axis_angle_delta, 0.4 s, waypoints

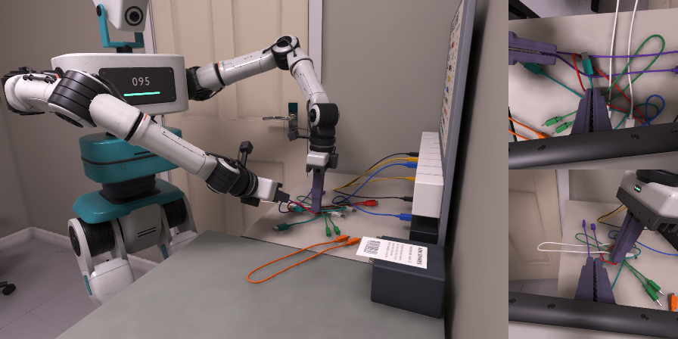R 434 236 869, -12 87 -47, 99 14 0, 2. L 485 316 831, -7 -3 -100, -42 91 0, 3. Base. Camera 1013 -391 1193, -71 64 -27, 68 73 -4

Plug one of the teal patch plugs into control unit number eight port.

right position: -0.4 -0.3 -0.2; rotation: 0.08 0.62 0.78 0.2; gripper: 0.0
left position: 2.0 1.1 1.9; rotation: 0.85 -0.52 -0.10 0.1; gripper: 0.0
base: 0.0 0.0 0.0
